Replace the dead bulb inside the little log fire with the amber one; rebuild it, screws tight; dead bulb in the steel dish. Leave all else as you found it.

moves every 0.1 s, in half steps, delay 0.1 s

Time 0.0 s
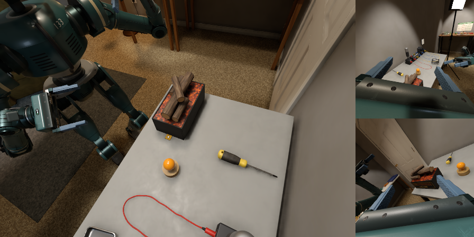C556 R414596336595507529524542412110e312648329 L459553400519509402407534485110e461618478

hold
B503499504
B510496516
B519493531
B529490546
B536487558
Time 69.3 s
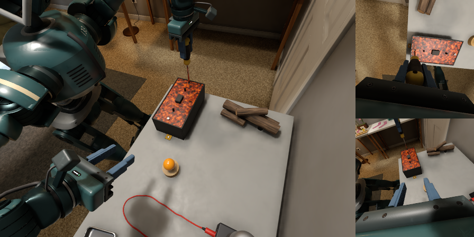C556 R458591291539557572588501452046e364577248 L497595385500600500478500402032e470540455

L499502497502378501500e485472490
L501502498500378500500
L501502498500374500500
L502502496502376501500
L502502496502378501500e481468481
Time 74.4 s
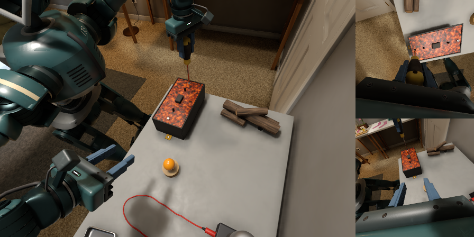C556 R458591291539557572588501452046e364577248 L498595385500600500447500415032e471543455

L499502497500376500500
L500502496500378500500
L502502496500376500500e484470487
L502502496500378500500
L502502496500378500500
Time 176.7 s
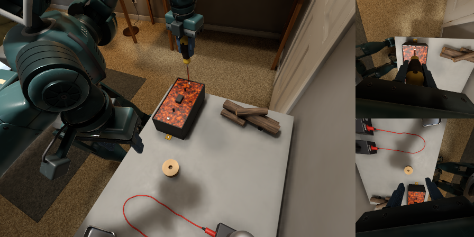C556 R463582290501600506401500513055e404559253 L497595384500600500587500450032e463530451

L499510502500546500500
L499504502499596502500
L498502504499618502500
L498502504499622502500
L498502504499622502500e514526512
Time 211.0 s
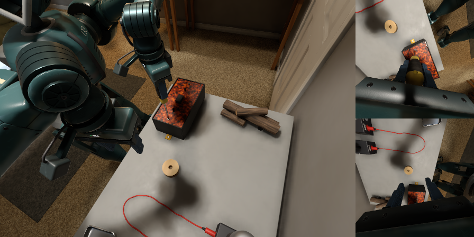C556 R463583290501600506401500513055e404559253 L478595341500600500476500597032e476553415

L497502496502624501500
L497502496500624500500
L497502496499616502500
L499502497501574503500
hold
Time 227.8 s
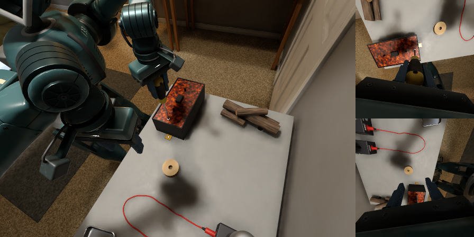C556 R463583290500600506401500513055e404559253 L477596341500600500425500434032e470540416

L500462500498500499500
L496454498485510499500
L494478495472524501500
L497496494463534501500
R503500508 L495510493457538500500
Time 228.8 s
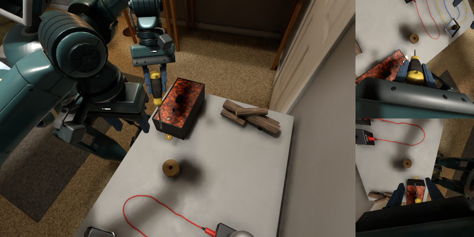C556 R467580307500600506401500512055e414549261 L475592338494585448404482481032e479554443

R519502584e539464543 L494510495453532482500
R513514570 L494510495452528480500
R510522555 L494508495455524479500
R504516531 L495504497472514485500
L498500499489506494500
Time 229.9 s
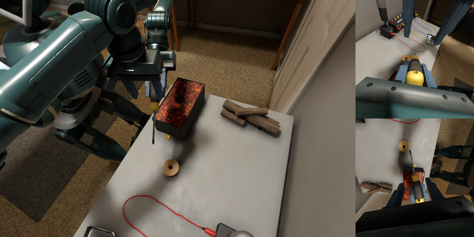C556 R471582327500600506401500512055e422544269 L473595337490558419401499512032e480570456

R502546522
R503556524
R502550519498498499500
R501546512
R502542505
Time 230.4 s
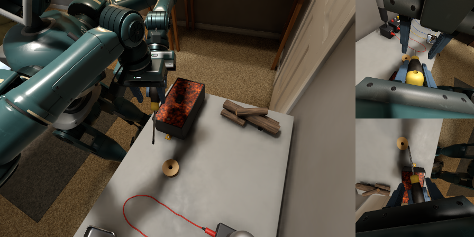C556 R472594331501600504401500511055e426548270 L473595337490558419401499512032e480570456

R502534501
R500524500
R499512502
hold
R500500500
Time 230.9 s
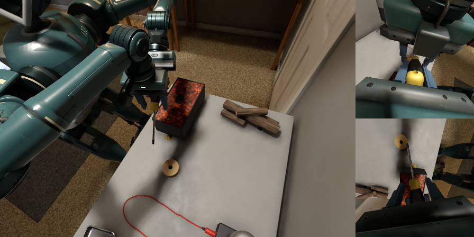C556 R472600332501600505401501512055e427550269 L473595337490558419401499512032e480570456

R500500500500500500460
R500500500500500500460
R500500500500500500460
R500500500500500500460
hold
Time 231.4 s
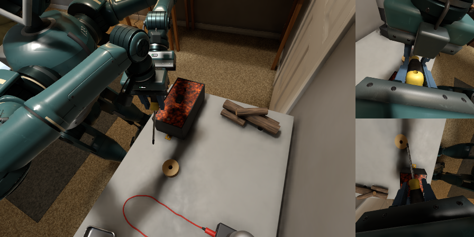C556 R472601332501600505401501512027e427550269 L473595337490558419401499512032e480570456

hold
hold
hold
L500500500500500500523
hold
hold
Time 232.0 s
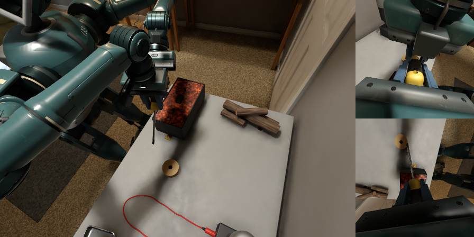C556 R472601332501600505401501512026e427550269 L473595337490558419401500512049e480570456

hold
hold
hold
L502490514
L506474537
L507460556
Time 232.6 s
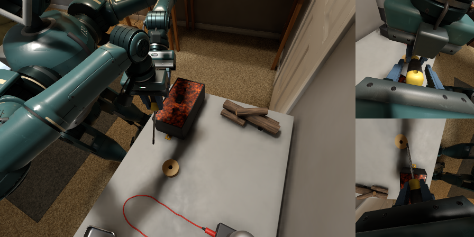C556 R472601332501600505401501512026e427550269 L474593340490558419401500512055e479570459

L506456562
L508456563e475492557
L509454565e471490555
R522512491498488495500 L506460553
R561534473493468487500 L502480526
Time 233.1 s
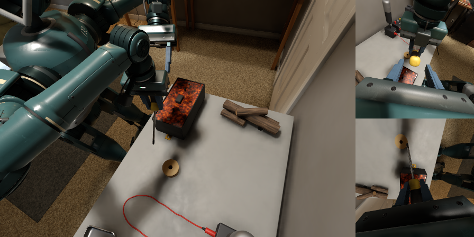C556 R474601331502600504400502509026e427551269 L475581357490558419401500512055e473568473

R594552458489454483500e525524508
R604560455484448483500
R603556459481448481500
R601556458481448481500
R604554455480448483500 L500500500
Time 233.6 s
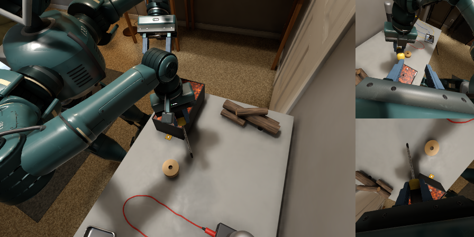C556 R497614322516599496406514468026e435559273 L476581357490558419401500512055e473568474

R605556453476448485500
R604554455474448484500
R603552457472448485500
R604550455471448487500
R606552456470450489500e537534546
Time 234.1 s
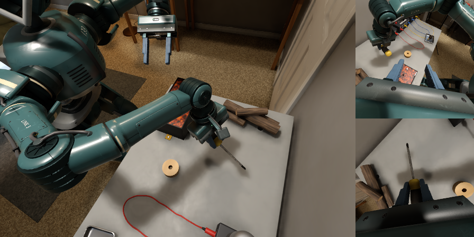C556 R524629310532594486433512427026e444568280 L475580357490558419401500512055e473567474

R591556464472458490500
R565560475480470492500
R537564485487482495500
R517564493495492497500
R504550500
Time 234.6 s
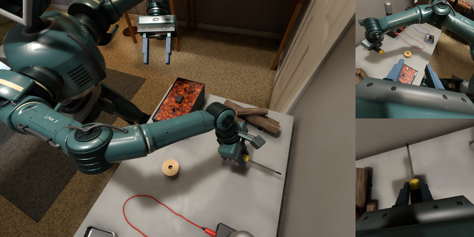C556 R541644303542588479457500410026e450579289 L476580357490558419401500512055e473568474

R500526500
hold
hold
hold
hold
R500500500497500496500
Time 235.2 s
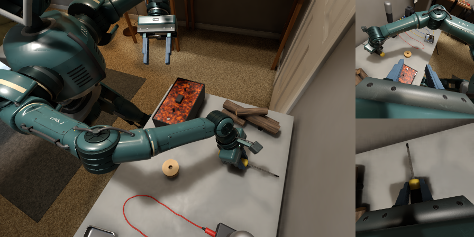C556 R541650303543588479457500410026e450581289 L476581357490558419401500512055e473568474

R500504500496500491500
R500506500496500491500
R500508500498500495500
R500510500
R500512500
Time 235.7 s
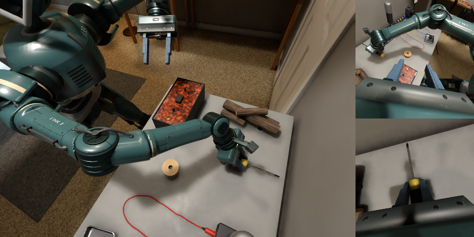C556 R541652303547585477457500410026e449581288 L476581357490558419401500512055e473568474

R500510500
R499510502
R499510502
R500500500
hold
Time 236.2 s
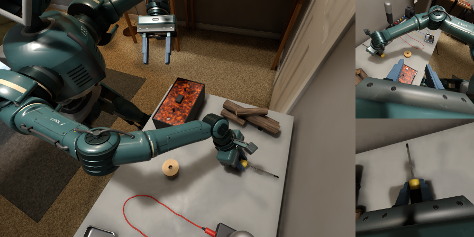C556 R541653303547585477457500410026e450582289 L475580357490558419401500512055e473568474

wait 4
R499498502
hold
R500498500
hold
hold
R500498500500500500529 L540528487510476503500
R500492500 L582554477518452505497
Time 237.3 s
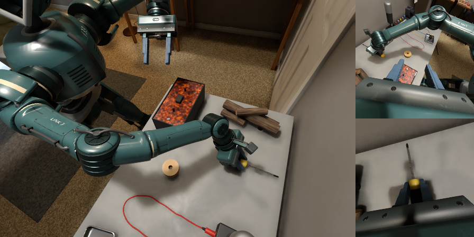C556 R541652303547585477457500410034e450582288 L481584355498561421400498501055e473567473

R500462500 L601564474521440504500
R496428500 L603562479519436503500
R485408499499496497500 L601558483515434501500
R469408495500490496500 L600556484512434499500
R442418490501482494500 L597550487508434497500e516482434
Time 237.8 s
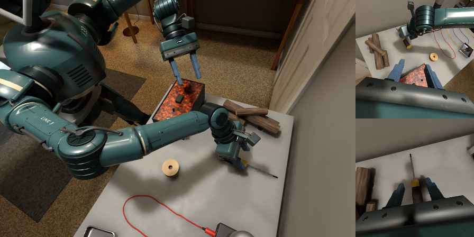C556 R538635302550584479460500408055e445572282 L505598351532571438412498452052e477559459

R416422488503476490500 L597548492505432496497e515488427
R401428487504472488500 L593544494502434492500
R400430489502472488500 L592542496498434490500
R401430491500472487500e389480427 L589538497497434487500
R399430490500472487500e385490436 L587536498495436484500
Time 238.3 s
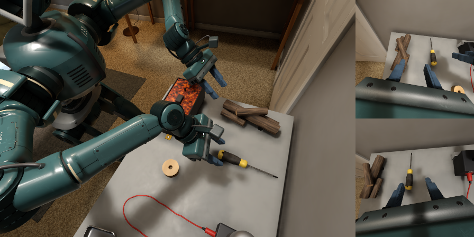C556 R514615299563578493483505402055e420563259 L529610349565569468454502411049e481560440

R400430489500472487500e380500445 L581536499492438480500
R402430490500474487500 L579540500490444479500
R401428491501474485500 L567556501492460485500
R400426489499474484500 L549564501496478491500
R402426490499476484500 L527546500
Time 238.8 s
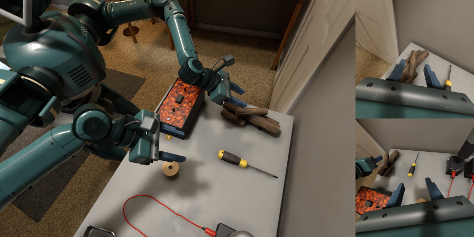C556 R488596297573568509507505400055e388567248 L547622349581558495494500400049e482572421

R400426489498476483500
R400426489498476483500
R408430491498478483500
R442456495499486488500
R479484498499494497500
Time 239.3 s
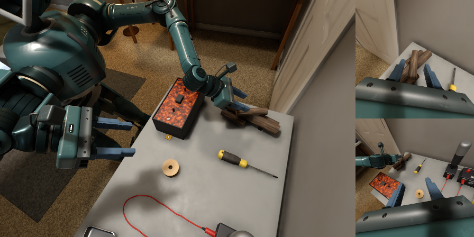C556 R464578294580557521526500403055e363581248 L548625349582557495494500400049e482573420

hold
hold
hold
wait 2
L514520498500498500500
L527538496500496500500
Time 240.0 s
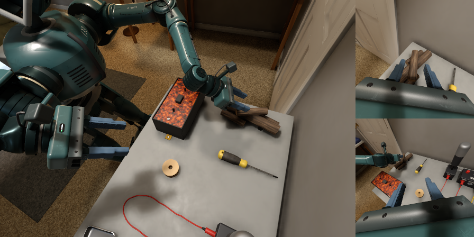C556 R464578294579557521526500404055e363581248 L549625349582557495495499400049e482574420

L532548494
L530542495500498500500
R500500500 L523536499
L519528498
L512516499
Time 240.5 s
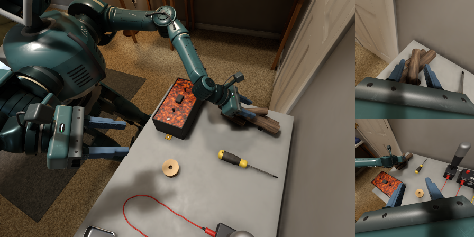C556 R464578294579558521526500404055e363581248 L556636348582558497497500400049e481583414

hold
hold
L500500500500500500460
L500500500500500500460
L500500500500500500460
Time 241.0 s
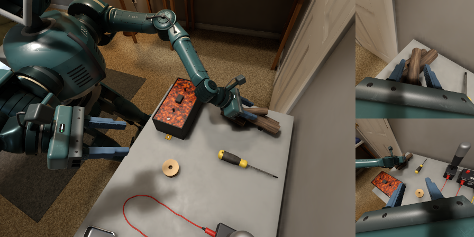C556 R464578294579558521526500404055e363581248 L557637348582557497497500400040e480583413

L498500499500500500465
L500498500
hold
hold
hold
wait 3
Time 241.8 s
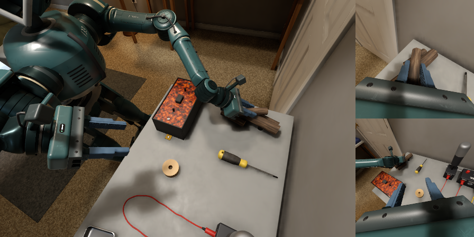C556 R464578294579558521526500404055e363581248 L557637348582558497497500400027e480583413

hold
Re500500500 L500460500e502470505
L497422501500502500500
L487396503500506500500
L473396504500512500500
L455396508501524503500
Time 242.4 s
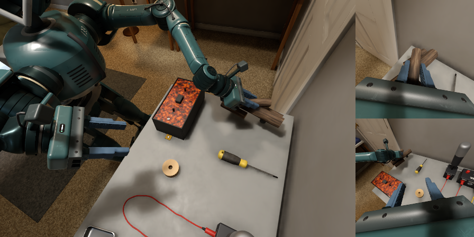C556 R464578294579558521526500404055e363581248 L555618348581558493492500400027e481571420

L435408512502538505500
L416438515503550508500e496444604
L402470515504558509500
L397492516504562509500
L392500516503564508500
